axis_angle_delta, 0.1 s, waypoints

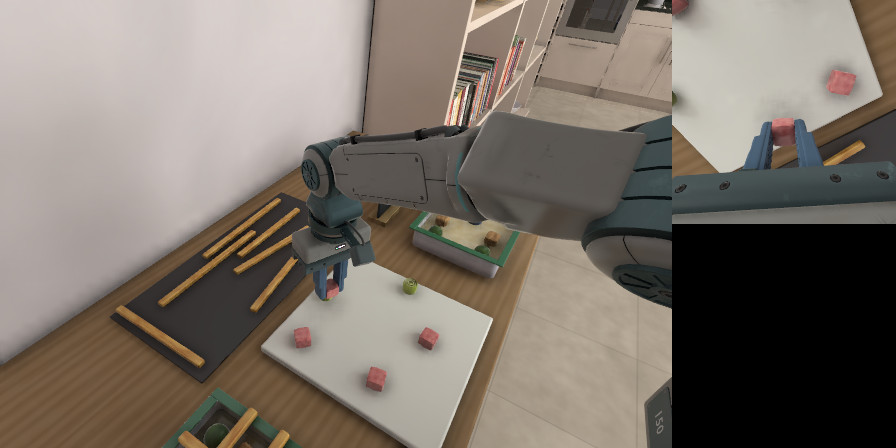R 665 4 66, 0 0 -100, 49 87 0, 22. Base. Camera 458 387 537, 37 -70 -62, -87 -49 4

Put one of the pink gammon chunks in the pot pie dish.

position: -2.5 -9.2 1.1; rotation: 0.01 -0.01 1.00 6.2; gripper: 2.0
base: 0.0 0.0 0.0
